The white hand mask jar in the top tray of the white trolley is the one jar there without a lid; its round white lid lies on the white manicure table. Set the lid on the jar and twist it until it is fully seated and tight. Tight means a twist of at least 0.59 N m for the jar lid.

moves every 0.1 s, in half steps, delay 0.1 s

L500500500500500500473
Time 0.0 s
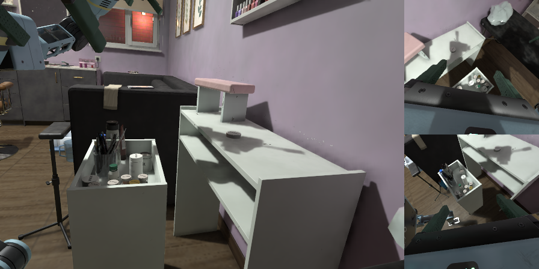C516 R451495340514566574598501481110e421515251 L453458457561566456442500419110e372480502

L504506499
L511514499
L524530497
L537546495
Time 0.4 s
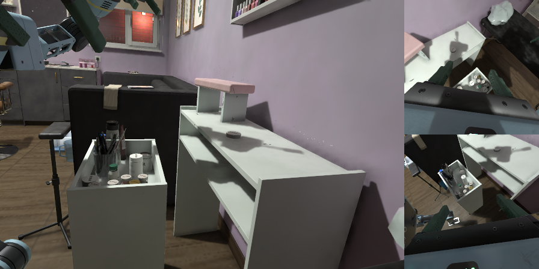C516 R451495340514566574598501481110e421515251 L455460457561566456442500419083e373480502

L552562495
L562574494
L567582493500498500500
L569584492
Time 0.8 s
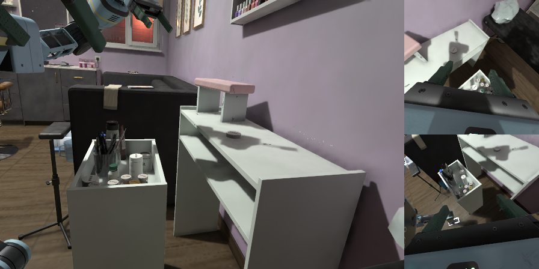C516 R451495340514566574598501481110e421515251 L467475456561566456442500419083e375484503

L571584492500496500500
L571586494500494500500
L571586494500492500500
L573584495500490500500
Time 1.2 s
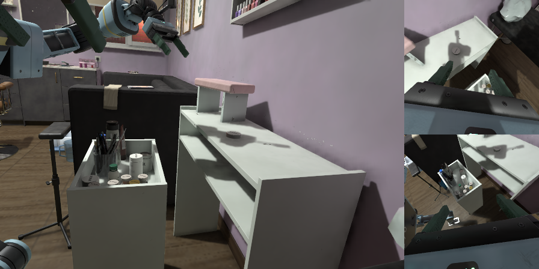C516 R451495340514566574598501481110e421515251 L482493454562566458445500417083e379483502

L573582493502490501500
L573584493502488501500
L575582495500486500500
L576582496500484500500
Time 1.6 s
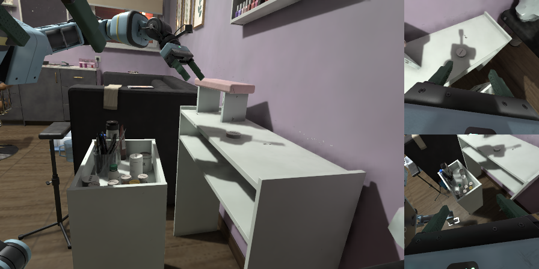C516 R451495340514566574598501481110e421515251 L498511453565567464451500413083e387475498

L576580496500484500500
L575578493501484498500e575496458
L569570494501484498500
L560558495501484498500
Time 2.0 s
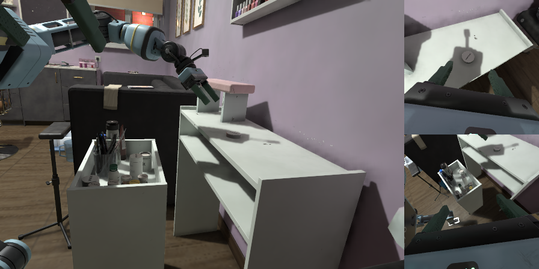C516 R451495340514566574598501481110e420515251 L514529452568567472461500408083e403472489

L547542497501488498500
L532528497499492498500
L517514499
L506504500500498500500
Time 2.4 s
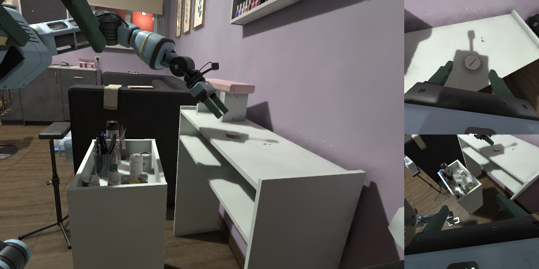C516 R451495340514566574598501481110e420515251 L523538451571567477469500405083e414473482

hold
hold
hold
L509508497
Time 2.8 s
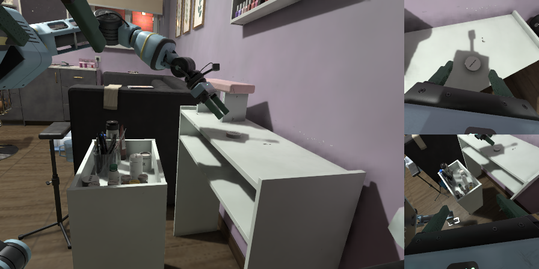C516 R451495340514566574598501481110e420515251 L523538451571567477469500405083e414473481

L520516489
L533530481
L540540477
L537544480
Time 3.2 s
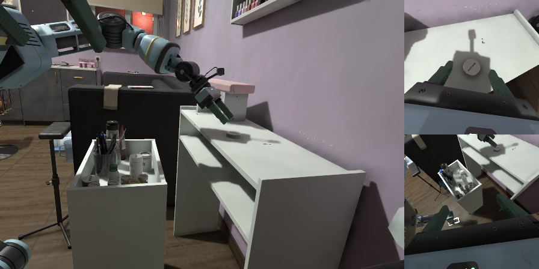C516 R451495340514566574598501481110e420515251 L528542448571567477469500405083e419475478

L527540487
L514534494
L507524498
L502514499
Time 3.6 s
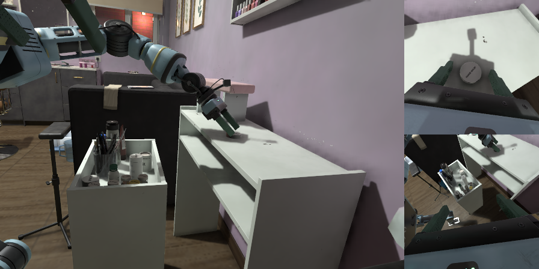C516 R451495340514566574598501481110e420515251 L533551446571567477469500405083e426483474

hold
hold
L500500500
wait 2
L500502500500500500460
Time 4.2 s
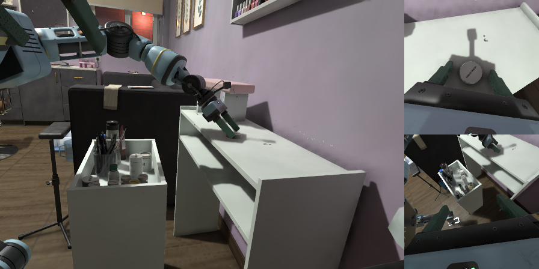C516 R451495340514566574598501481110e420515251 L534551446571567477469500405083e426483473

L500504500500500500460
L500502500500500500460
L500500500500500500460
L500500500500500500490
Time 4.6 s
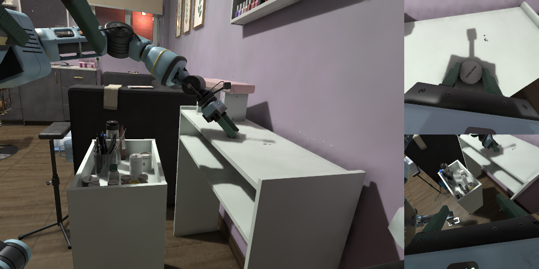C516 R451495340514566574598501481110e420515251 L534552446571567477469500405050e426483473

L498500499500500500490
L491498502500500500490
L482494503
L469490505
L456492508
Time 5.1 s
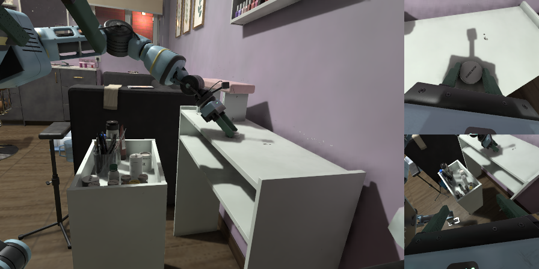C516 R451495340514566574598501481110e420515251 L532551446571567477469500405050e425481474

L452498508
L452506508
L463508505
L476506503
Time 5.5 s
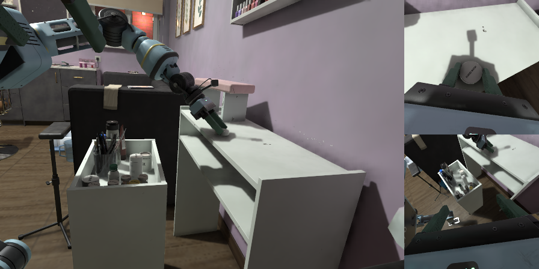C516 R451495340514566574598501481110e420515251 L522551448571567477469500405050e420472475

L489504503
hold
hold
hold
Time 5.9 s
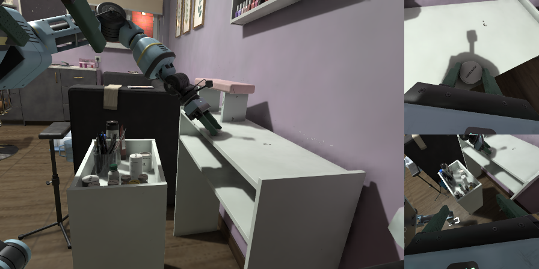C516 R451495340514566574598501481110e420515251 L519552448571567477469500405050e419469475

L501500498500500500522
hold
L500500500
hold
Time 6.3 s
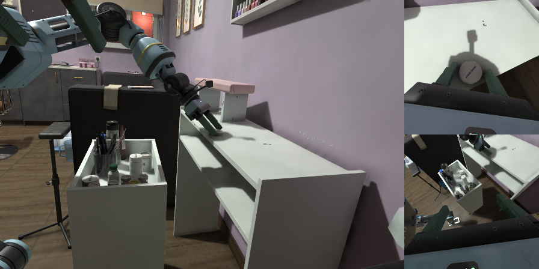C516 R451495340514566574598501481110e420515251 L519552448571567477469500405072e419469475

hold
hold
L500500500501500502500
L500500500502500509500
L502500501507498519500e500526515
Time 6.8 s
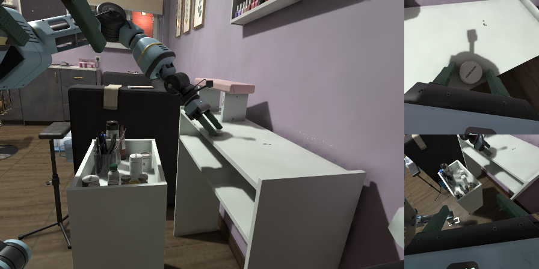C516 R451495340514566574598501481110e420515251 L519552448570568477469500405072e419469475

L504502501512498531500
L502502501514500542500
L498502499515502553500
L496502501518500558500
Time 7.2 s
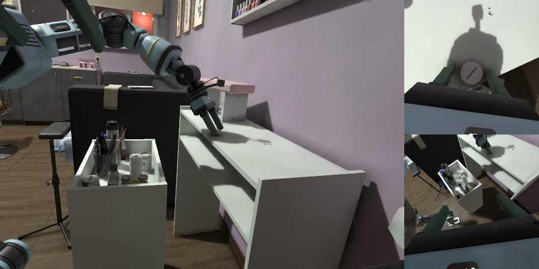C516 R451495340514566574598501481110e421515251 L519552448550585484470500405072e421474475

L494504500519500556500e565530424
L492502500517500547500e553542435
L493504502511500533500e537542453
L496502501507500519500
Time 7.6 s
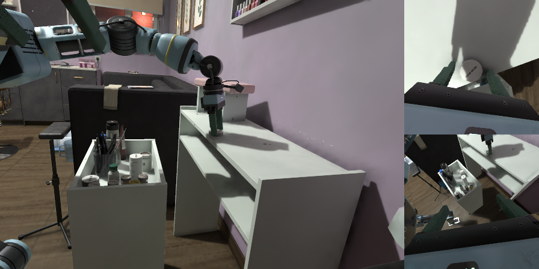C516 R451495340514566574598501481110e421515251 L518553448513599496469500405072e435483459

Re500500500 L500500494505502512500e516536482
L501496496505502512500e514554488
L496504507505498512500e515558492
L495504509503498509500e506546494
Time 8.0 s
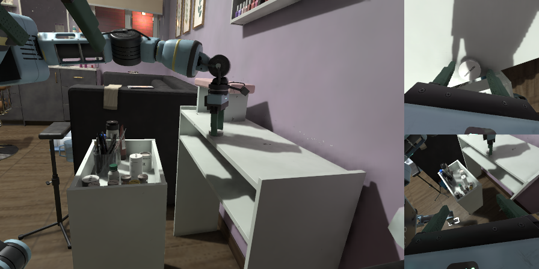C516 R451495340514566574598501481110e421515251 L518553448505600498468500405072e438489456

Le505536497
L501498498501500502500e501534496
L499502502e501530498
hold
